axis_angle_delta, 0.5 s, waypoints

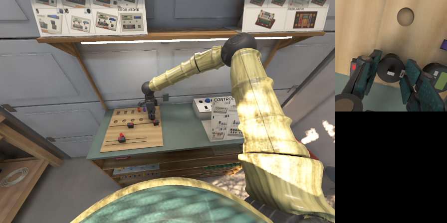R 744 1 907, -1 1 -100, 100 -6 -1, 44. Base. Head -10 44. Camera 131 -15 1519, 71 -12 -69, -17 -98 0

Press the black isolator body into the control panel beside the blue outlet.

position: 0.5 -3.3 3.5; gripper: 3.4
base: 0.0 0.0 0.0
